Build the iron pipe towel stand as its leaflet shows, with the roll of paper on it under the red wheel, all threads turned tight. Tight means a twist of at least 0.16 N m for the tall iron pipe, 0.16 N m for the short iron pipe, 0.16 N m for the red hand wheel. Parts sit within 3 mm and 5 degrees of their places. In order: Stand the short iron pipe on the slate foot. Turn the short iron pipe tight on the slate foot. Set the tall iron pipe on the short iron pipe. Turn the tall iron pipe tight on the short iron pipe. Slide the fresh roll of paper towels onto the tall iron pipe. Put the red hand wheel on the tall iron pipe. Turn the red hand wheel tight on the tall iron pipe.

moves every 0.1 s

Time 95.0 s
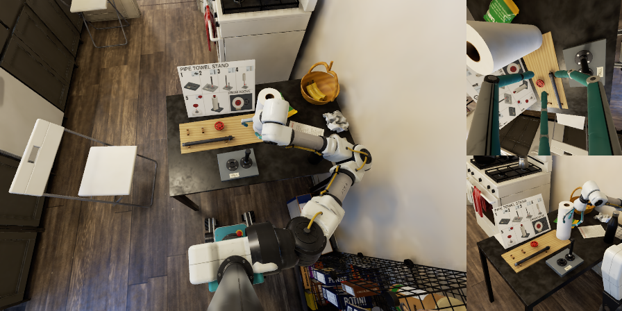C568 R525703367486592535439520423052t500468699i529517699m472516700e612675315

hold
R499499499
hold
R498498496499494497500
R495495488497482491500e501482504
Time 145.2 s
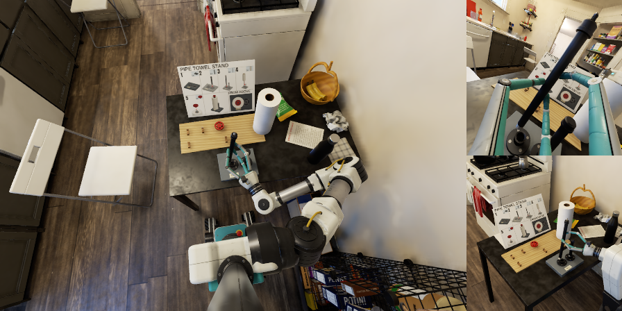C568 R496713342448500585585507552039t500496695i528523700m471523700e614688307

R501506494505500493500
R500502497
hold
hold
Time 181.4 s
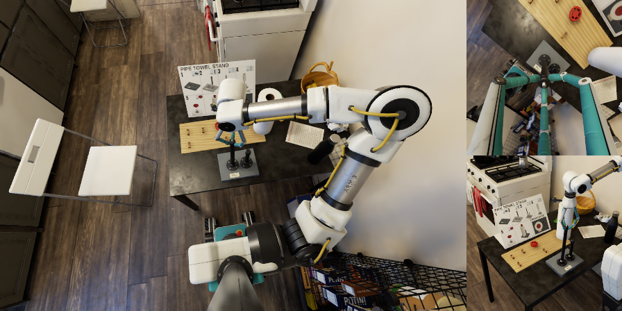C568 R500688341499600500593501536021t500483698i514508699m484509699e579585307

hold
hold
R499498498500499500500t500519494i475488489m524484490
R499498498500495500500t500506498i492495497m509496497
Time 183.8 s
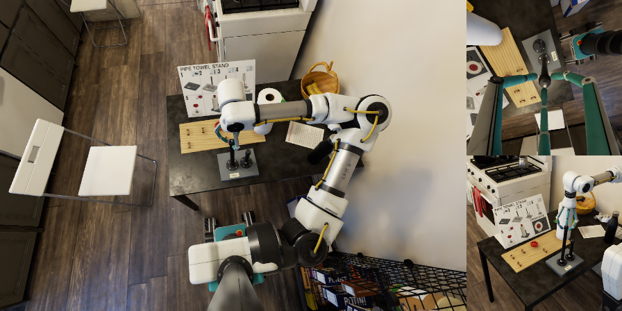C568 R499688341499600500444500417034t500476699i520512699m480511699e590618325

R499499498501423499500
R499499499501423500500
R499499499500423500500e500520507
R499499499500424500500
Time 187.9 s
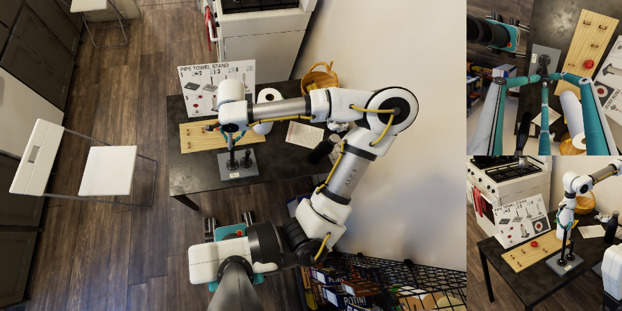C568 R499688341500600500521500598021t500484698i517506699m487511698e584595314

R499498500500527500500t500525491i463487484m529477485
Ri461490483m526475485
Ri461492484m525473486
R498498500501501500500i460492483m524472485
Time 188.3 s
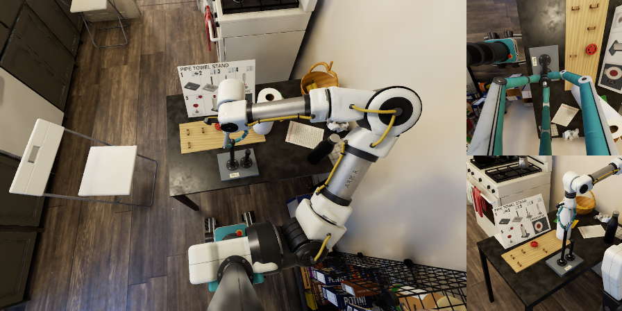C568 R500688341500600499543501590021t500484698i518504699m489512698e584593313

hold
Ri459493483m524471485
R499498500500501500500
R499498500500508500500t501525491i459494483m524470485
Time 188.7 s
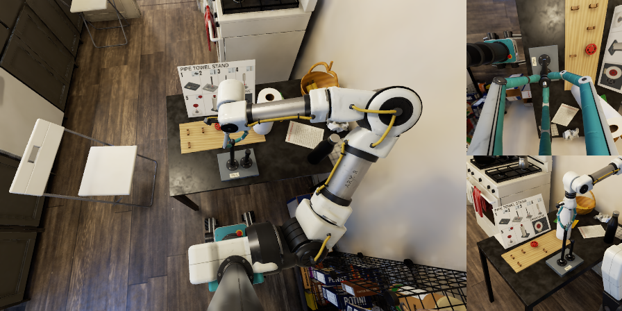C568 R499688341500600500544500590021t500484698i517505699m488511698e583593313

R499498500500514500500
R499498500501514500500t501525491i458495483m523470485
hold
Rt501525491i458496483m523468485
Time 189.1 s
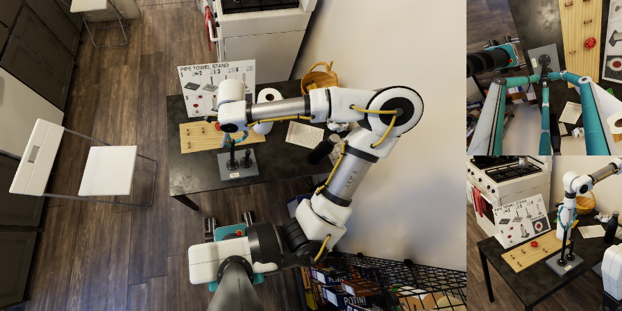C568 R500688341500600500555500583021t500484698i517505699m488511699e583592312

hold
Rt501525491i458497483m523468484
hold
Rt501513496i480494493m514486493
Rt500500499i500499500m501500500
Rt500499500i501500500m499500500
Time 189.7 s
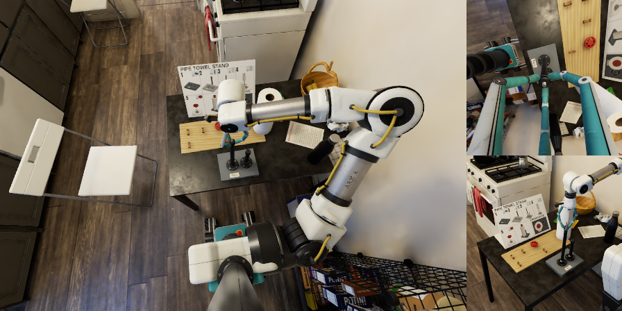C568 R500688341500600500556500583022t500483698i517505699m486511699e583592312

Rt500499500i501502500m499500500
Rt500499500i501502500m499501500
R499499499t500499500i502502500m498501500
Rt500491500i507505500m492504500
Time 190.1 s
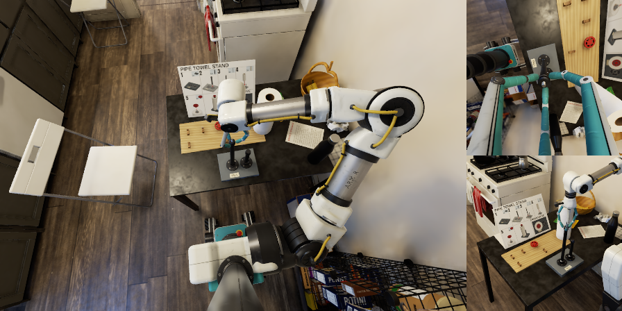C568 R500688341500600500556500583029t500479699i519508699m483513699e583592312

Rt500483500i511509500m487505500
Rt500481500i514511500m484507500
Rt500483500i515511500m484508500
Rt500485501i515510500m484508500
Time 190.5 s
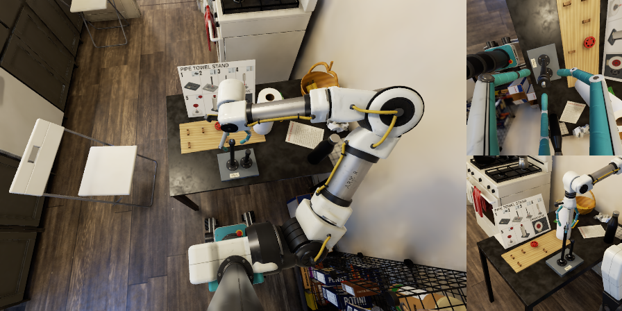C568 R500688341500600500556500583072t500456699i536521699m464521699e583592312

Rt500484501i515509500m484509500
Rt500483500i515509500m484509500
Rt500483500i515509500m485509500
Rt500483500i515509500m485508500
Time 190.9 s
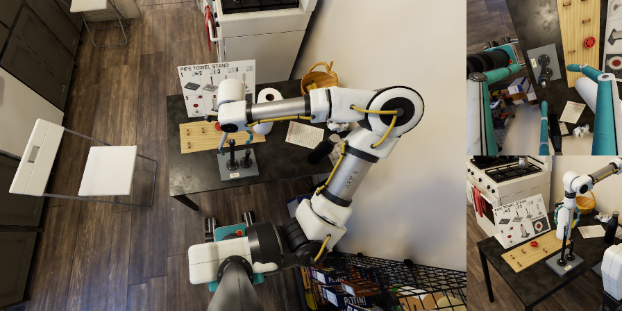C568 R500688341500600500556500583117t500434700i556532699m444533700e583592312

Rt500485500i514509500m486508500
hold
Ri505503500
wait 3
R499498499
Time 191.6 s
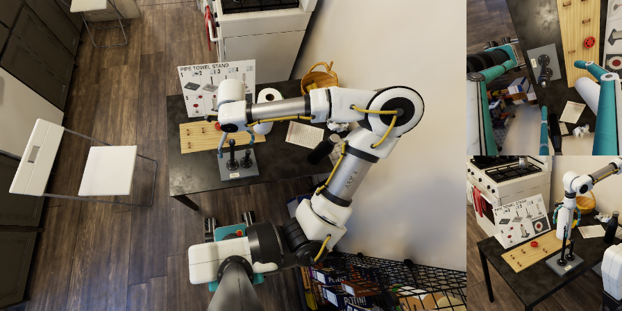C568 R500688341500600500556500583143t500422700i568540700m433539700e583592312

R499495499500497500500e501499498
R499491499501491500500
R500486499503482499500
R501482499504473499500
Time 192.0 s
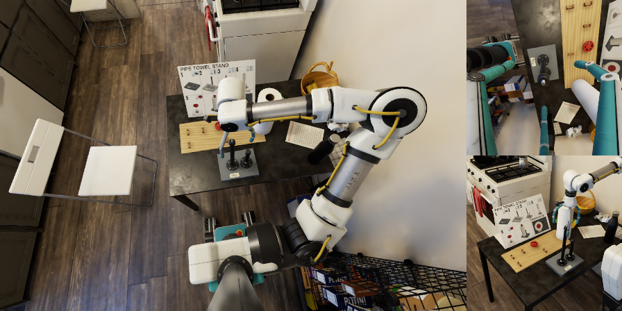C568 R500685341500600502546498589143t500422700i568540700m433539700e584591311

R503479502506466498500
R506476505506461498500e514506498
R508473510506459497500e515506497
R511471514506458496500e516507497
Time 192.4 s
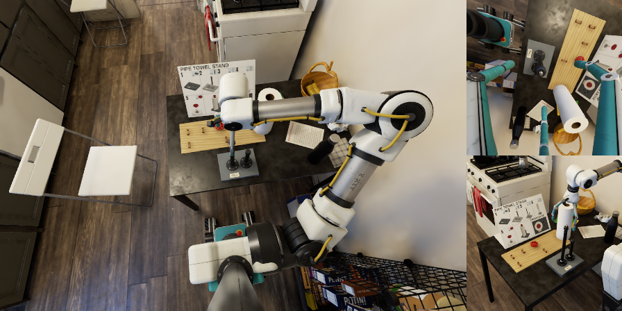C568 R502678344500600509504491600143t500422700i568539700m433539700e588593310

R514472519507458495500e517510498
R518474523507458494500e518512499
R521477528506458493500e519514500
R524480532506458492500e519516501
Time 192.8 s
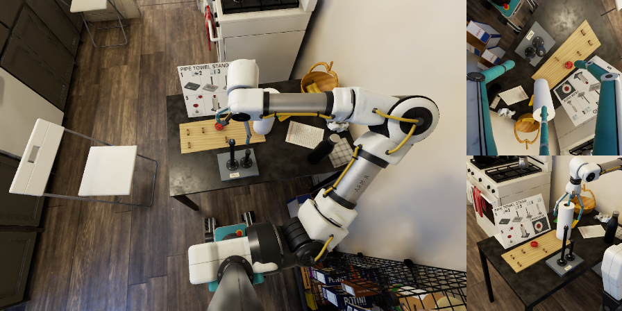C568 R508669353500599516457486589143t500422700i568539700m433539700e593596310

R527485536506458492500e519519502
R530489541506458491500e521521502
R532494544506458491500e521523503
R534500547506459490500e520525504
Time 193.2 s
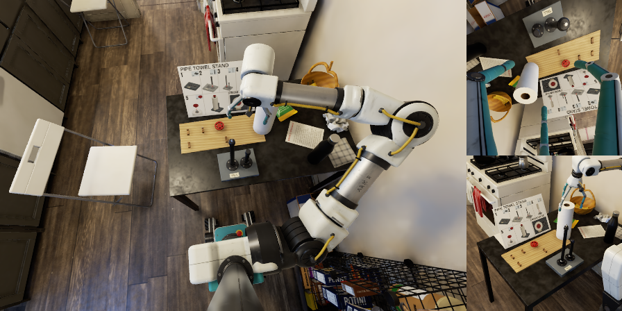C568 R518666367500598522420487558143t500422700i568539700m433539700e599602310

R536506549506459490500e520527504
R538511551506459489500e519528504
R539516552506459489500e518529504
R539521552506459488500e516528504
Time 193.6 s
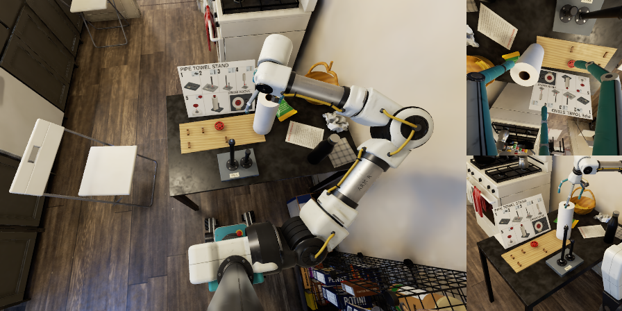C568 R530670384499596528401495516143t500422700i568539700m433539700e605611312

R537525550505459487500e513526504
R534528547505459487500
R528527538505462488500
R521524528505467489500
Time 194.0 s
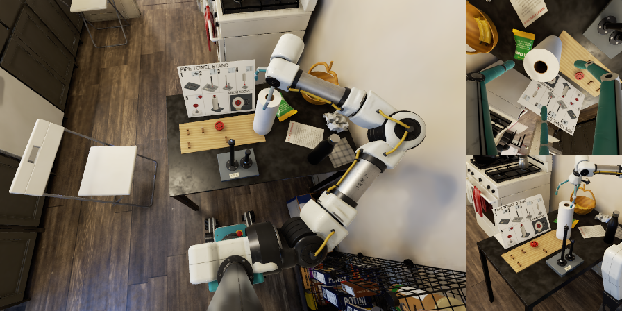C568 R541679399499595532405508471143t500422700i568539700m433539700e608619313

R513518517504474491500
R507511508503481493500
R502506503502488495500
hold
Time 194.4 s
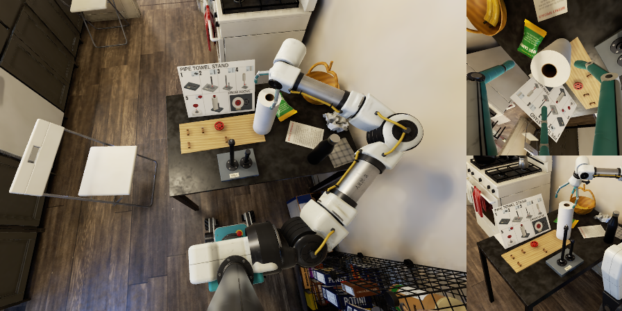C568 R544684403499594534414517452143t500422700i568539700m433539700e609622313

hold
R499499499500499500500
hold
R499498499
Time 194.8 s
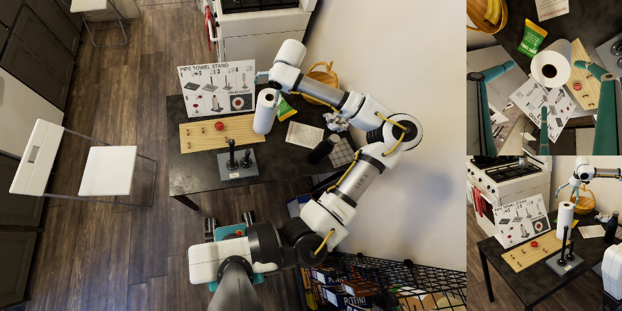C568 R544684403499594534415517450143t500422700i568539700m433539700e610623314

hold
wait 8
R499500498
R499508498
R500518497e503506500
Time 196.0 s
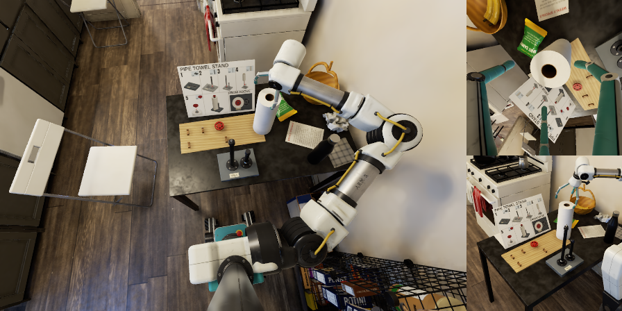C568 R544685403499594534415517451143t500422700i568539700m433539700e610623314

R500527498
R500530498
R499531498
R499530498
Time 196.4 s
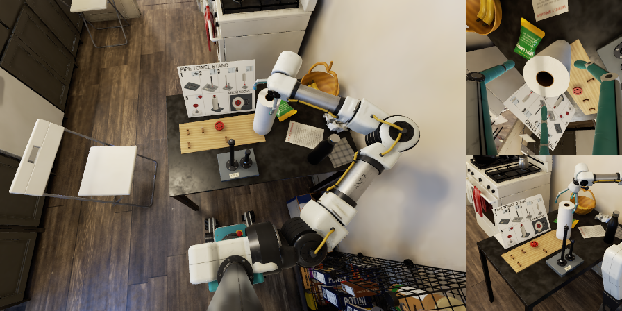C568 R544695403499594534415517451143t500422700i568539700m433539700e611626314

R499527499
R499523499
R499515499
hold
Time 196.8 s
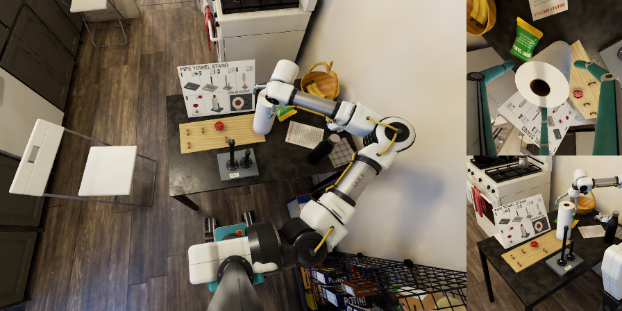C568 R544703403499594534415517451143t500422700i568539700m433539700e611630315

hold
hold
hold
Rt500505500i496497500m504498500
hold
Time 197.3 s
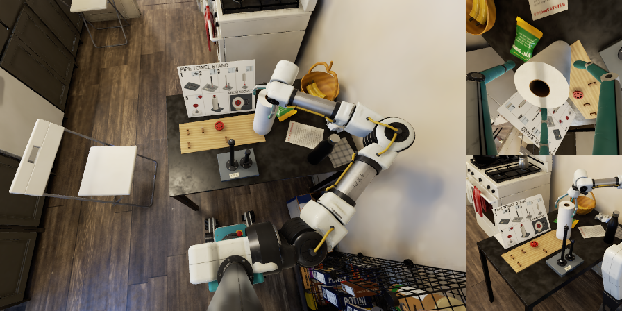C568 R544703403499594534415517450138t500425700i566538700m435538700e611630315

Rt500505500i496497500m504498500
Rt500505500i496498500m504498500
Rt500505500i496498500m504498500
Rt500505500i496498500m504497500
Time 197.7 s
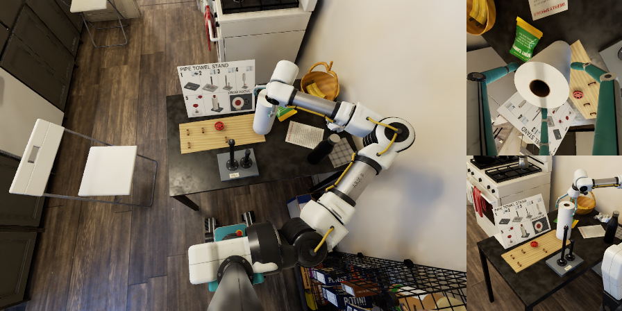C568 R544703403499594534415517451127t500431700i561535699m439535700e611630315

Rt500505500i496498500m504497500
Rt500505500i496497500m504497500
Rt500505500i496497500m504498500
Rt500505500i495497500m504498500
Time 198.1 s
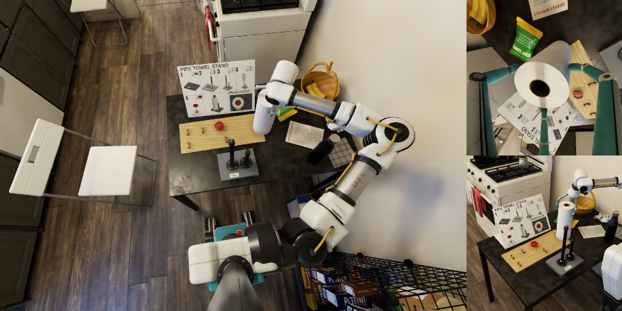C568 R544703403499594534415517451115t500437699i556532699m444532700e611630315

Rt500505500i495498500m504498500
Rt500499500i495498500m504498500
Rt500499500i500500501m504497500
Rt500505500i495497500m505497500
Rt500511500i489493500m510494500
Rt500514500i483490500m515492500
R499497498m515491500
R499493498i484491500
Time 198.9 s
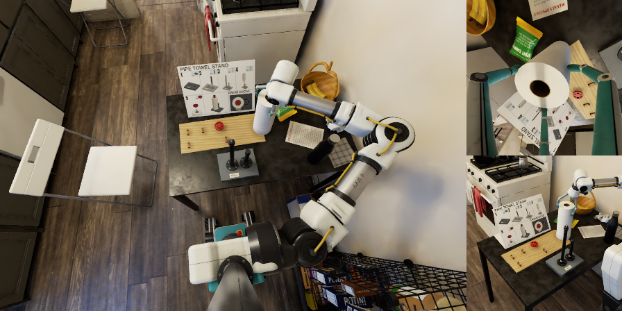C568 R544703403499594534415517450108t500440699i553531700m449530700e611630315

R499485498
R498474497500499499500e499489497
R495463493500498499500e498484496
R490452488500496499500e498480494
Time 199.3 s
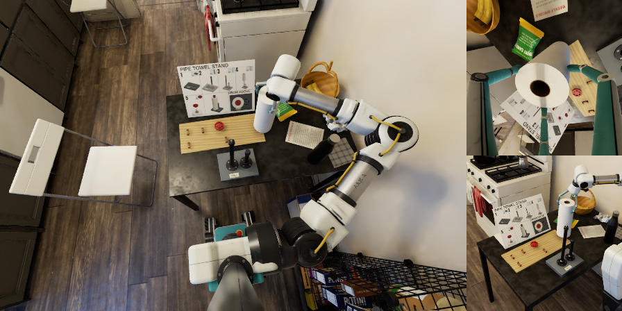C568 R543695402499594534415517449106t500441699i553531700m449529700e611627314

R484444481500495500500e498479493
R480437474499494500500e496475492
R477433469499493500500
R477429469499491499500i484490499m514494499
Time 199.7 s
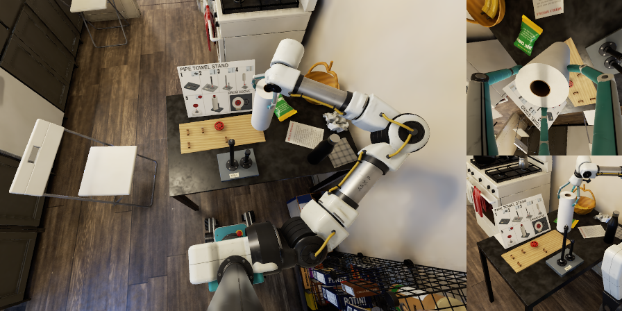C568 R537675394496594533419517443105t500442699i553531700m450529700e610619311

R479426472499490499500
R483424476498490500500e489471492
R485423477498490500500e487470492
R486422477498491500500e485469492
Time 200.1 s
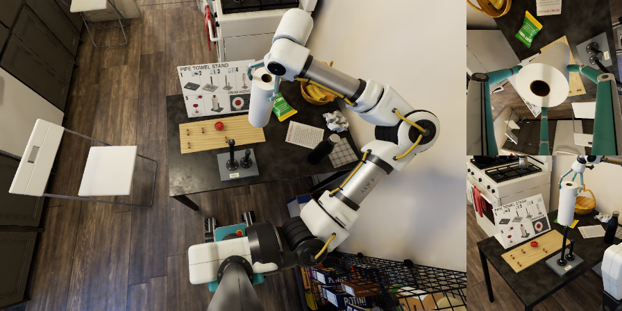C568 R532651386493595531426516434104t500442699i553531700m451529700e606609309

R483424472499491499500e483470492
R479429467499491499500e482470492
R473436459499491499500e482471490
R468442453499492500500e483472489
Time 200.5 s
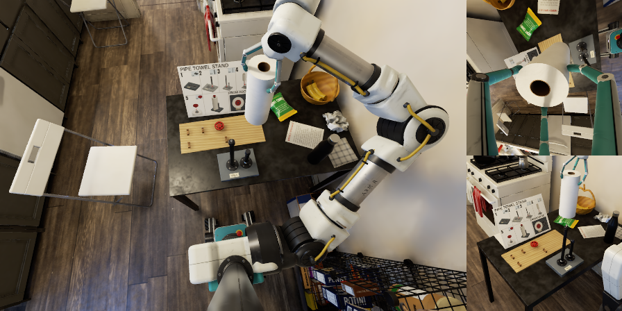C568 R525629376490595529433516427104t500443699i553530700m451529700e600599306

R464450447499493500500m513496500e483474488
R460459443499494500500e483475488
R459468441499494500500e484477488
R458475441499494500500i484492500e485479488
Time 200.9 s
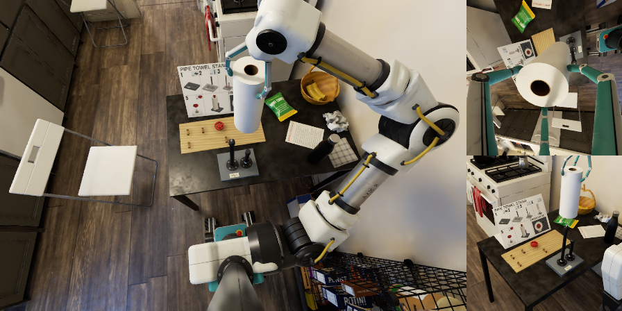C568 R512616358488595528439515422104t500443700i553530700m451530700e594590302

R462482445499494500500e487482489
R467489452499495500500t500508500i483492500
R473495463499496500500
R481501473499496500500
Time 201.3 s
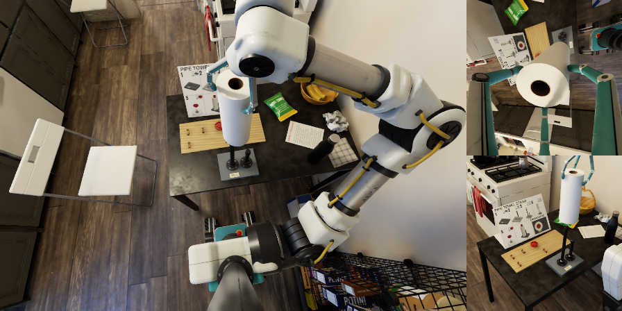C568 R502613343487595527443515419104t500444700i553531700m451530700e589584299

R488503483
hold
R497501495
R498499498500499500500
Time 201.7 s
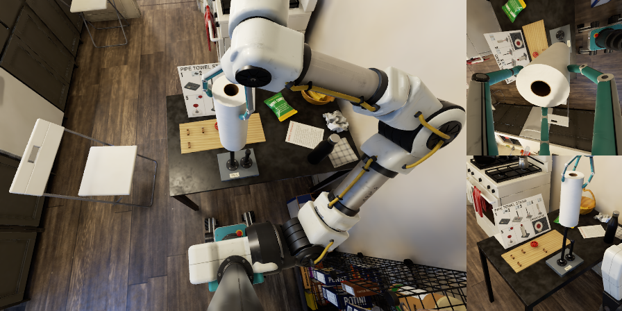C568 R500614340486596526445514418104t500443700i553532700m451530700e589584299

hold
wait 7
R498499498
hold
hold
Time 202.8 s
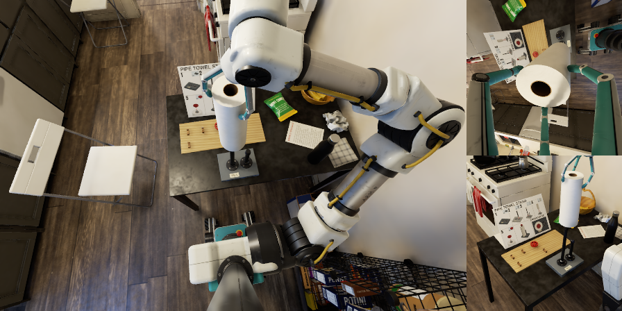C568 R500614340486596526445515417104t500443700i552532700m451530700e589584299

R499506497502500501500
R500515496503500502500
R500525496e519511499
R500532497i483489499m513496499
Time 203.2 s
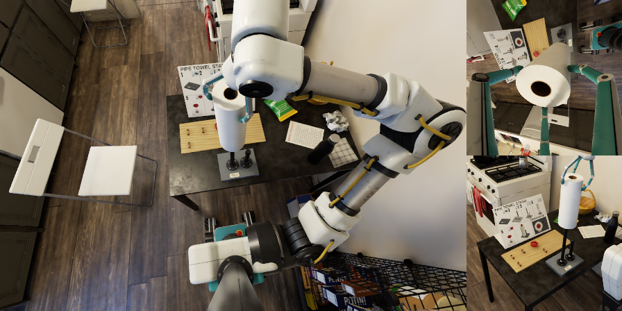C568 R500618340485595528445516418104t500443700i552532700m451530700e592586300

R499540498
R498549498e517518507
R499557498t501508500i484491500e518521508
R499562498e518522509
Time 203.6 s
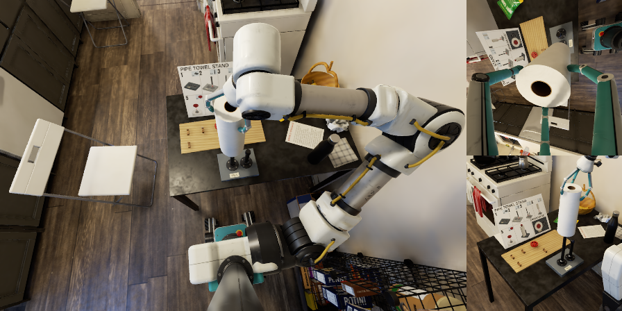C568 R500633340485595529445516418104t500443700i553531700m452531700e596590301

R499564498e517523511
R499565498i483491499m511494499e515524512
R499565498e513524513
R499566498e511525513
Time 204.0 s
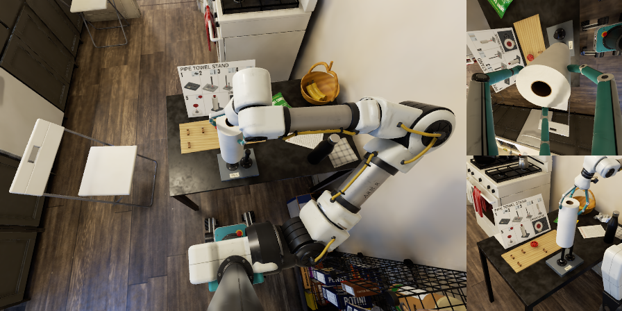C568 R500655340485595529445516418104t500443700i552532700m452530699e600597305

R499565498e509525514
R499565498e507526515
R499562498e505526516
R498557496e502519513
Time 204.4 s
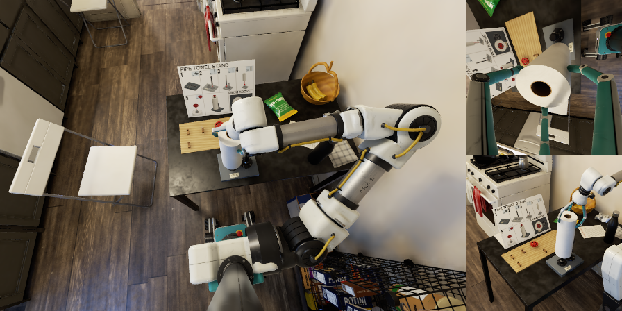C568 R500677340485595528445516418104t500443700i552532700m451530699e601604310

R492544492499497500500e490484495
R492528492e477444469
R498512497500499500500e466415442
R500508496500500500500t501510500i483492500m509496500e453411432
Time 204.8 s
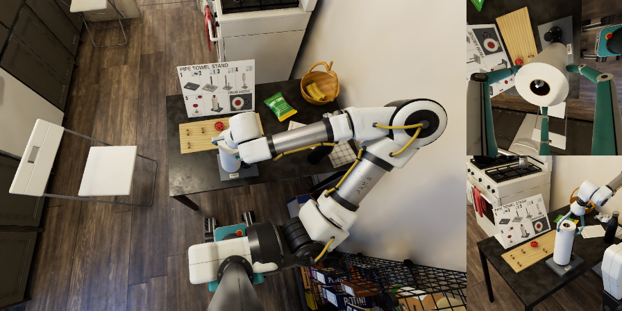C568 R497689338485595527447515416103t500440700i551529700m453529699e594592304

R501507497500501500500e440418429
R502504502501502501500e431431430
R503499505502503501500t501512499i487493499m509495500e446453445
Re470476466
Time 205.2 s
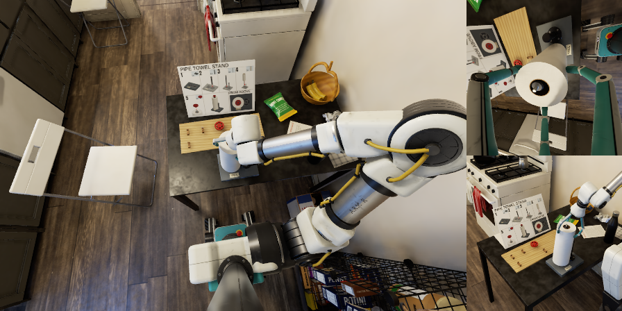C568 R499692339484595527446515417102t500442699i549531700m451530700e574568283

hold
hold
Rt501510500i488490499m510493499
hold
